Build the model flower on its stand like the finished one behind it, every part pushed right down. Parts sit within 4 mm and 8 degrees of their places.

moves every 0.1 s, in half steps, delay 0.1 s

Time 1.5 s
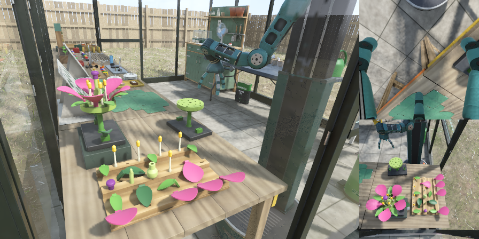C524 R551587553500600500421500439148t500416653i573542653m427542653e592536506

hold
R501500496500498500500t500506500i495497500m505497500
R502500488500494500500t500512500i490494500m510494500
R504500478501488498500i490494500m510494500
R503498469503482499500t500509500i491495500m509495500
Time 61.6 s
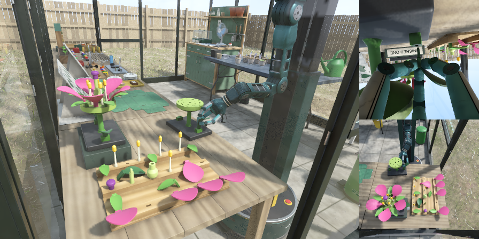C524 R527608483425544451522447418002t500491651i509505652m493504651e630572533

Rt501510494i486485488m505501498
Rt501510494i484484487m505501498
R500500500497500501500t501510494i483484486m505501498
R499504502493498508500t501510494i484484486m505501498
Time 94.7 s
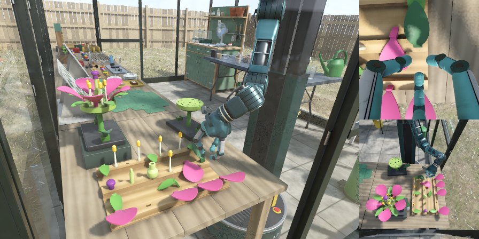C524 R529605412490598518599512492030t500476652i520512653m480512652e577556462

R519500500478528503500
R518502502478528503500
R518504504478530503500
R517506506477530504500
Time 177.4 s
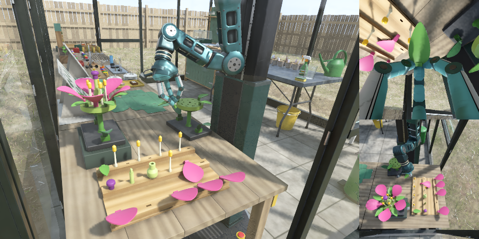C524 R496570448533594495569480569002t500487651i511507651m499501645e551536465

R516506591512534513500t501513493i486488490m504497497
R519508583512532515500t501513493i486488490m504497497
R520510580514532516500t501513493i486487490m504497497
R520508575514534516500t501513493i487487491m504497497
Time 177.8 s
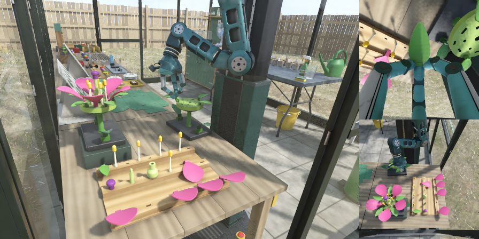C524 R499571467522597493586483548002t500487651i511507651m499501645e556533451

R522506574514534514500t501513493i487487491m504497497
R523506572516534514500t501513493i487487491m504497497
R525504571516532514500t501513493i487487490m504497497
R526502569516532514500t501513493i487487490m504497497
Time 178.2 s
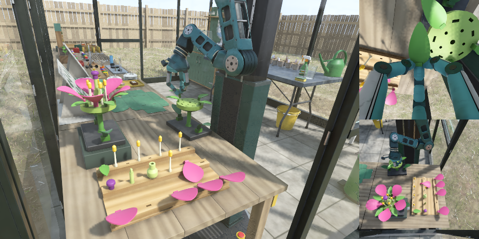C524 R503572482510599498597490524002t500487651i511507651m499501645e550531435

R527502567516532514500t501513493i487487490m504497497
R527502565516532514500t501513493i487487491m504497497
R528500563516532514500t501513493i487487491m504497497
R526500558516530514500t501513493i487487491m504497497
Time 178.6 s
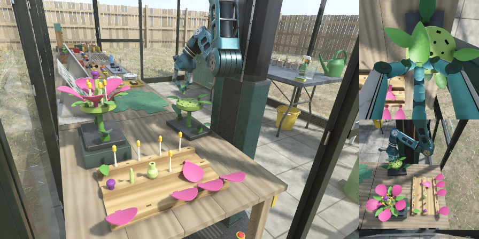C524 R507573495501600506600499503002t500487651i511507651m499501645e535530429

R522500546513524511500t501513493i487487490m504497497
R517500534510516508500t501513493i487487490m504497497
R510500519505508504500t501513493i487486491
Rt501513493i487486491
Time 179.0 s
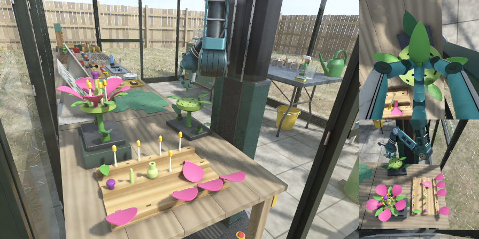C524 R512573507493598517598510483002t500487651i511507651m499501645e526531430

Rt501513493i487486491
Rt501514492i487486490m504497497
R500504500t501514492i487486490m504497497
R495522507502502501500t501514492i487486490m504497497
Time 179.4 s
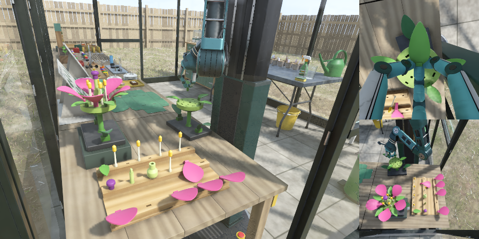C524 R513573508493598518598510482002t500487651i512507651m499501645e525531431

R493542512t501513493i487486490m503497497
R495546509t501512493i487486490m503497497
R499536504t501513493i487486490
R500520500t501513493i487486490m503497498
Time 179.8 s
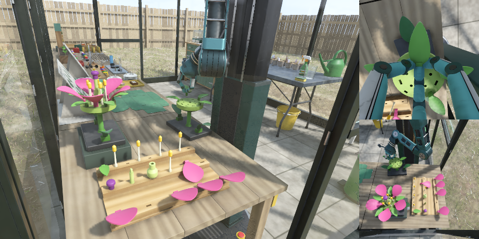C524 R512580510493598519598511481002t500487651i511507651m499501645e526531430

R500508500t501514493i487486490m503497498
Rt501513493i487486490m503497498
Rt501513493i487486490m503497498
Rt501514493i487486490
R500504500t501514493i487486490
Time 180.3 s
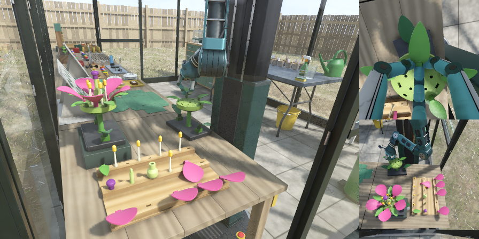C524 R512582510493598519598511481002t500487651i511507651m499501646e526531430

R498510499t501514493i487485490
R498514499t501513493i487485490
R500512500t501513493i487485490
Rt501513493i487485490
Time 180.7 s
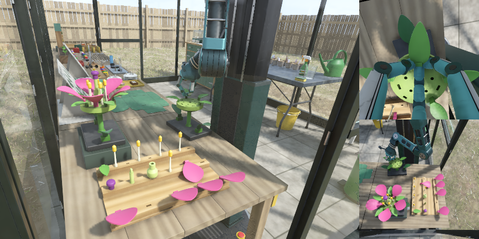C524 R511584510493598519598511481002t500487651i511507651m499501646e526531430

R500504500t501513493i487485490
R500504500t501513493i487485490
Rt501513493i487485490
R500504500t501516491i484483488m506496496
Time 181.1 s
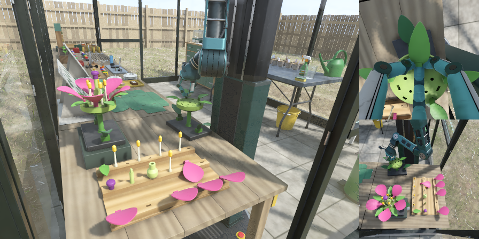C524 R512584510493598519598511481002t500487651i511507651m499501646e526531430

R500510500t501518489i482482485m508495493
R500516500t501519489i481482485m508494493
Rt501518489i481482485
R501510498t501517490i483482486m507495494
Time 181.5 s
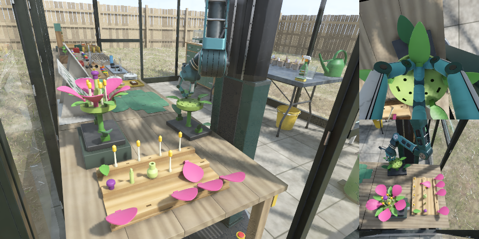C524 R511585510493598520598511481001t500487651i511507651m500500645e526531430

Rt501517490i483482486m507495494
Rt501517491i482482486
Rt501513493i485488490m505496496
R500502500t500505498i495495497m502499499
R500498500t500499500i501500500m499500500
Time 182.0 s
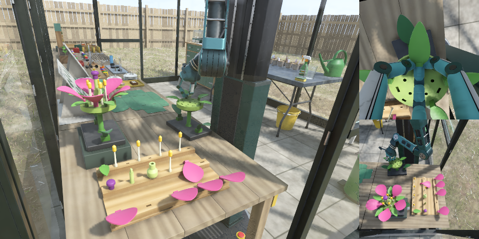C524 R512586510493598520598511481001t500487651i511507651m500500645e526531430

R500486500491502497500t500499500m499501500
R498474499481502493500t500498500i501501500m498501500
R500466500476502491500t500498499i501501499m498501500
R499466502476504491500m498501500
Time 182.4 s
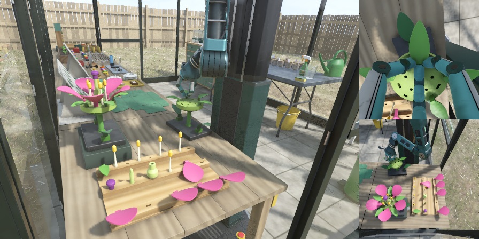C524 R511583510495599513598507480005t500485651i514508652m499501645e528532433

R499478502483504494500t500499500i502501500m494504503
Rt500498501i502501501m490506505
Ri502501502m489506506
Rt500498501i502501501m491505504
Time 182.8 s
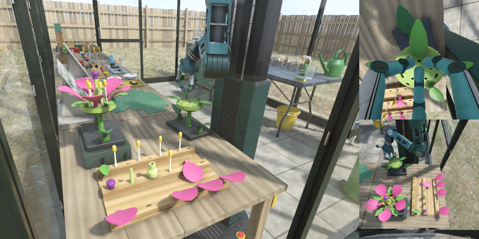C524 R512579510500600501597500477011t500483651i515509651m493504647e530535440

Rt500501501i499499500m497502503
R500500500498498499500t500503501i496498500m501500502
R497500501t500504500
R497500503t500505500i496498500m503498500
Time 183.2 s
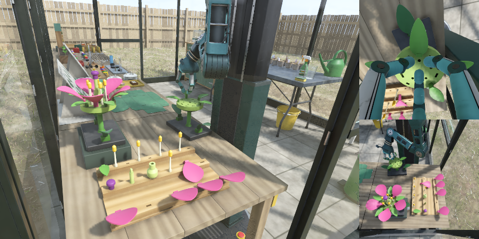C524 R512579509500600501597500477019t500482652i516509652m486508652e530535441

R498502506t500505500i496497500m504497500
R497502508t500505500i496497500m504497500
R497502508t500505500i496498500m504498500
R497502508t500505500i495497500m505497500
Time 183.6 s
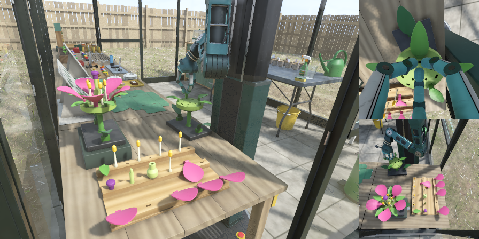C524 R511579510500600500598500478007t500489652i510506653m490506653e531535442

R500504506t500505500i495497500m505497500
R499510504t500504500i495497500
R500514500t500505498i494497497m506497497
R501518498t500506497i493496496m507496496
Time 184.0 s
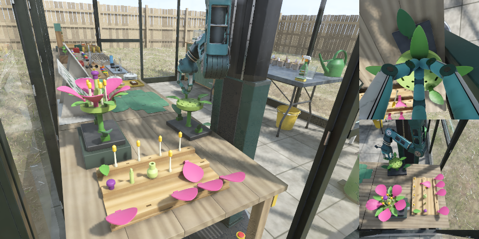C524 R511580512500600500598500478000t500492654i507504654m493504654e531536443

R501526496t500518489i479488484m522487484
R499530496t500530479i465480468m535480467
R499528496t500536472i459477456m541476455
R499526496t500534473
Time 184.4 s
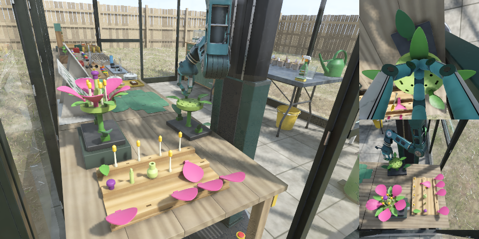C524 R511582512500600501598500478000t500494652i506503652m494503653e531535442

Ri460477458m540477456
hold
hold
R501500496t500530477i464479464m536479462
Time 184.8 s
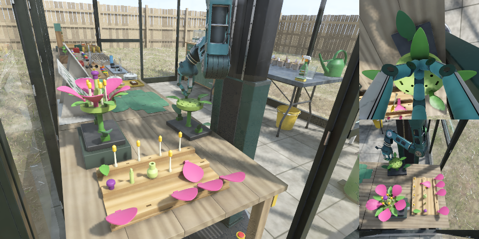C524 R511583512499600502598501478000t500495652i505503652m495503652e531535442

R500478494t500511490i482490484m518490483
R497458490498498499500t500488499i508504498m493504497
R493452478498494499500t500480501i517510501m483510501
R478464454498484499500m483510502
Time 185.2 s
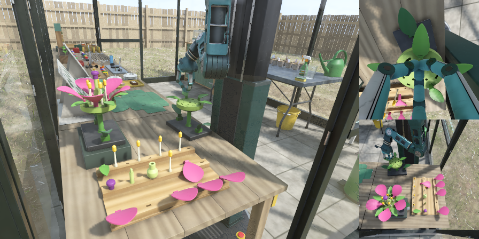C524 R510577510500600500598500479001t500490650i507504649m493504650e531536442

R461476433496472499500
R450486420494466498500m494503501
R446490419494464498500
R448494421496462501500
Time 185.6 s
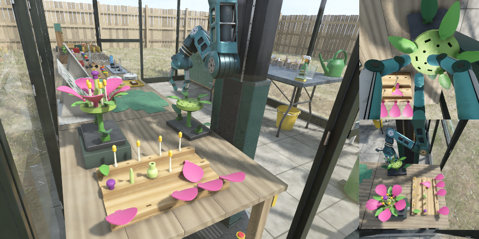C524 R502572496502600498600498499035t500474653i522513653m477513653e537534438

R450496420495462502500
R450498420495464502500
R450498420495464502500
R450500420495464502500
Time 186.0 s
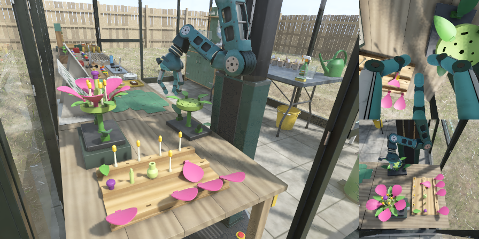C524 R492571479503600496596498526035t500474653i522513653m477513653e552532441

R451502418495466502500
R450502416496466501500
R451502412497468501500
R453502406499468504500
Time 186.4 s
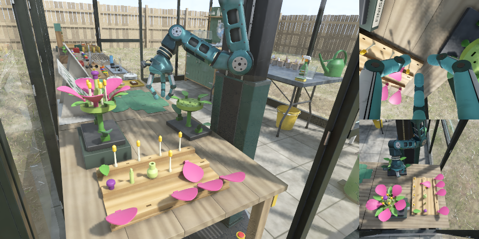C524 R482571461504600495587499550035t500474653i522513653m477513653e557533456

R456504403502470507500
R458506400504474508500
R461508397505478510500
R462510395507478511500
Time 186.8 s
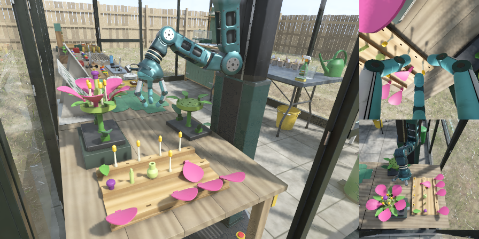C524 R474572441501600498575500567035t500474653i522513653m477513653e548536468

R461514397509480512500
R456516399509482510500
R450520403509484510500
R443526409508486507500
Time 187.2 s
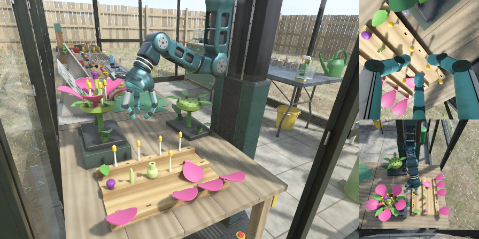C524 R465576420494600505564500577035t500474653i522513653m477513653e534538467

R438534418507486505500
R429542432508488503500
R422548446506492500500
R416550467505494498500
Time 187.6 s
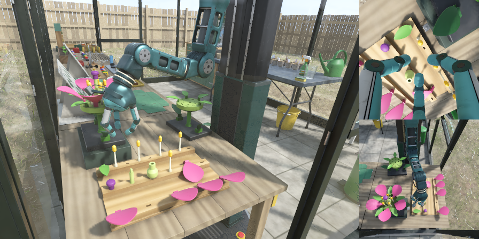C524 R452583403490599511557496582035t500474653i522513653m477513653e519537455

R415548488506496496500
R424538509505498498500
R443526518503498499500
R469514514
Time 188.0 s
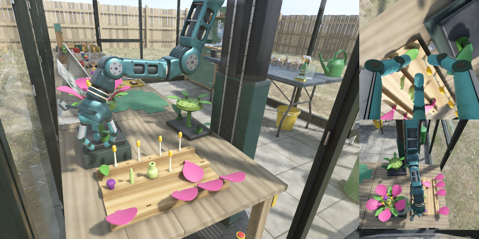C524 R435592401493599515555491583035t500474653i522513653m477513653e504532446

hold
R501500503
hold
R502504501
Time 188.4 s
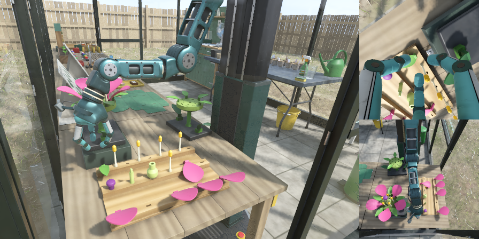C524 R433594402493599515554491584035t500474653i522513653m477513653e501531445

R505528504
R511554506
R516572508
R518576509
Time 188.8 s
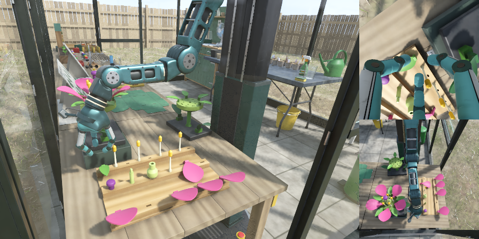C524 R434601403493599515554491584035t500474653i522513653m477513653e502531446

R514566507
R507552505
R500538500
R500526500
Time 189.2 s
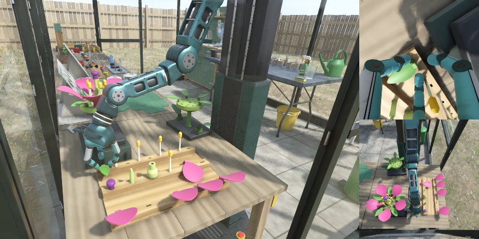C524 R437614405493599515554491584035t500474653i522513653m477513653e502531445

R500514500
hold
Rt500499500
hold
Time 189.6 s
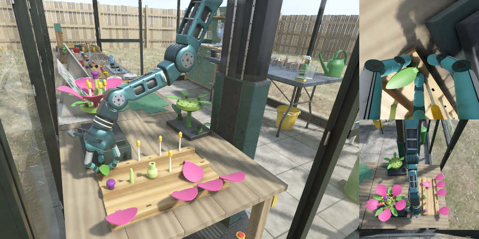C524 R437617404492599515554492584035t500475652i522513653m478513652e500530444

Rt500502500i497498500m502499500
Rt500508500i492496500m507496500
Rt500511500i489494500m510494500
Rt500506500i495497499m506497500
Rt500506498i491495496m508495497
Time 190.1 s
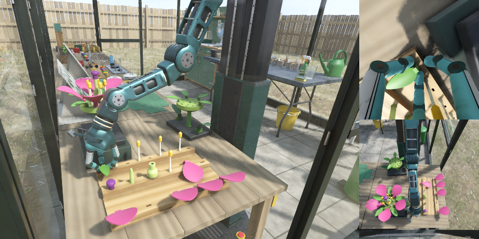C524 R437617404493599515554491584019t500483652i515509653m484509653e500530444

Rt500511495i485491491m515491492
Rt500515493i481489489m519489489
R500492500
R502482501i493496496
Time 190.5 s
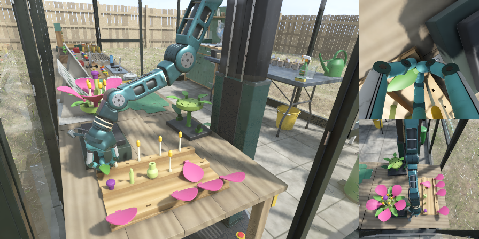C524 R437617405493599515554491584003t500486651i503501646m489507651e500530444

R500468500
R495456496
R488436491
R486418484
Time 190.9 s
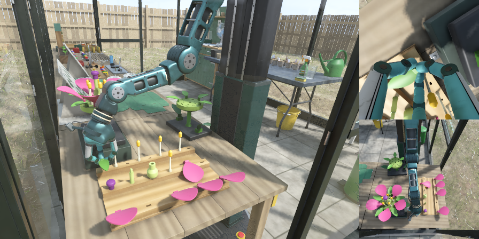C524 R436609404492599515554491584003t500486651i502501646m489507651e502531446

R498408482503496499500
R518412485503492499500
R552432504503486497500
R582456526505480493500t500513493m515490490
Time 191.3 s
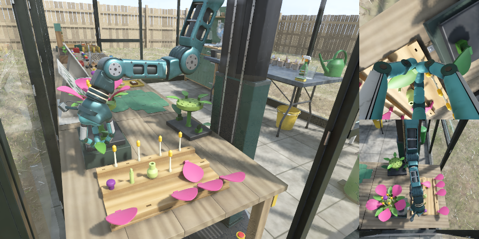C524 R438591401492598515551491586003t500486651i502501646m489507651e504532446

R594478547505476491500m515490490
R589492560506474489500m515489490
R580506572508474490500m515489490
R571516579508476490500m515489490
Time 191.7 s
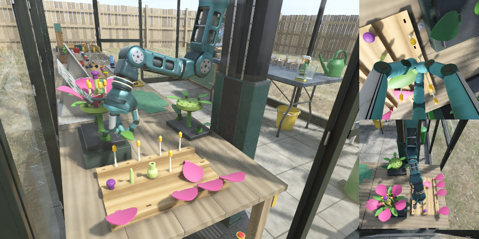C524 R456586411494598518534485593003t500487651i502501646m489507651e516537455

R568526582508478490500m515489490
R566530583508480490500m515489490
R562536582510482491500m515489490
R560540581510484491500i495497497m515489490
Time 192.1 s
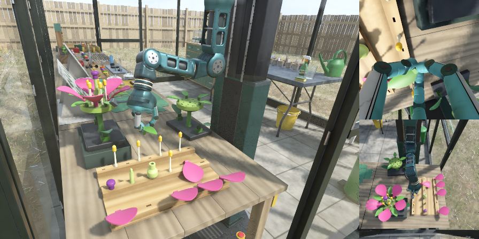C524 R470592429497597523518478596003t500487651i502501646m489507651e530538465

R555540584508488490500m514489490
R550538586508492490500m514488490
R546534591506500489500m514488490
R543526594500508489500t499513493m514488490
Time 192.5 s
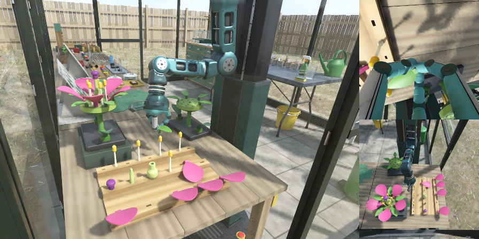C524 R482600447502596528509472596003t500487651i502501647m489507651e543537469

R540508583495520490500t499513493m514488490
R535490568494530494500t499513493m514488490
R527478554492536497500t499513493m514488490
R524470545493536502500t499513493m514488490
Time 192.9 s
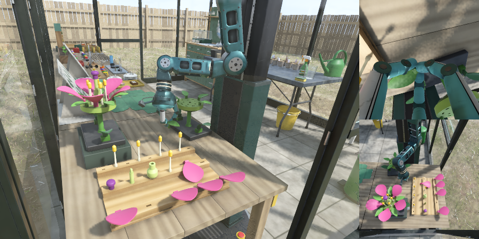C524 R490600464512597522523476594003t500487651i502501647m489507651e552535464

R525466537494536504500t499513493m514488490
R525466530495536507500t499513493m514487490
R524466528497536508500t499513493m514487490
R524466528497536508500t499513493m513487490
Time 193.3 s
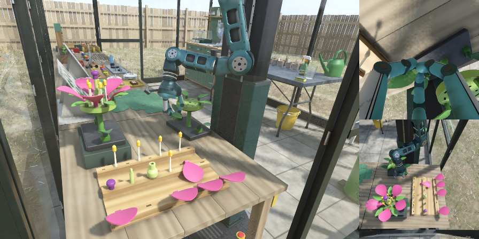C524 R495593471513598514548482586003t500487651i502501647m489507651e557533454

R525466526497536508500t499513493m513487490
R523466525497538508500t499513493m513487490
R523466525500538506500t499513493m513487490
R523468525500536506500t499513493m513487490
